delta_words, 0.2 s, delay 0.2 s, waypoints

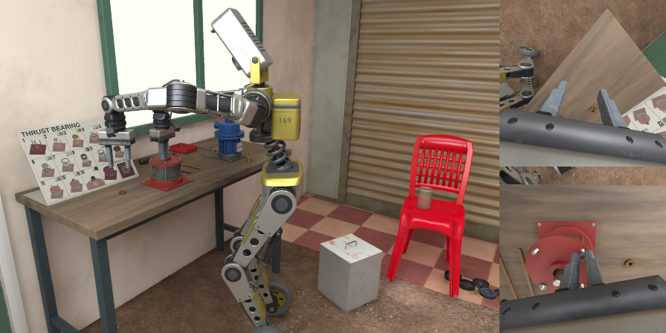R -351 455 1552, 0 100 0, -39 0 -92, 12. L -451 411 1305, 0 100 0, -99 0 12, 51. Base. Camera 591, 0 31 95, 100 0 0

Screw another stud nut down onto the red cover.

R right 1 down 11 away 1 close 11 L right 0 cw 1 open 1
